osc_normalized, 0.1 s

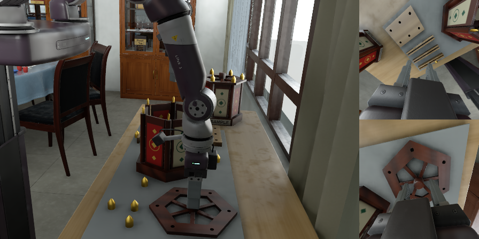R 500 -251 52, 0 0 -100, 1 -100 0, 52. L 423 220 232, -1 -1 -100, -70 -71 1, 40. Base. Camera 497 -927 471, -5 94 -32, 100 7 4

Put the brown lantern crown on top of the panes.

[0.003, 0.003, -0.042, 0.000, 0.000, 0.000, -0.10, 0.000, 0.000, 0.000, 0.000, 0.000, 0.000, 0.14, 0.000, 0.000, 0.000]
